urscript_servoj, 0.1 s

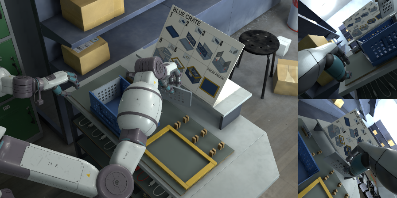R joints 72 35 -52 96 39 -66 10, 842 -124 252, 26 -16 -95, 81 57 13, 1, tips 23 48 153, 30 70 152, 6 69 153. L joints 7 49 -30 133 -28 -63 73, 532 253 91, 50 9 -86, -85 -14 -51, 27, tips 21 -34 153, 30 -82 154, 6 -82 155. Torso joints 522. Base. Camera 150 -1083 1361, 37 61 -70, 86 -52 0
servoj([1.2627, 0.6126, -0.9147, 1.6742, 0.6840, -1.1594, 0.1666]) # right
rq_move(252) # right
set_thumb([0.023, 0.048, 0.153]) # right
set_index([0.030, 0.070, 0.152]) # right
set_middle([0.006, 0.069, 0.153]) # right
servoj([0.1204, 0.8527, -0.5212, 2.3252, -0.4907, -1.1022, 1.2684]) # left
rq_move(196) # left
set_thumb([0.021, -0.034, 0.153]) # left
set_index([0.030, -0.082, 0.154]) # left
set_middle([0.006, -0.082, 0.155]) # left
set_torso([0.522])
set_base([0.000, 0.000, 0.0000])

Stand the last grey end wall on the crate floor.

servoj([1.2347, 0.6816, -0.9051, 1.7132, 0.8463, -1.0287, 0.0089]) # right
rq_move(255) # right
set_thumb([0.023, 0.056, 0.150]) # right
set_index([0.030, 0.065, 0.150]) # right
set_middle([0.006, 0.065, 0.151]) # right
servoj([0.1218, 0.8515, -0.5217, 2.3257, -0.4915, -1.1048, 1.2665]) # left
rq_move(195) # left
set_index([0.030, -0.082, 0.155]) # left
set_base([0.000, 0.000, -0.0001])
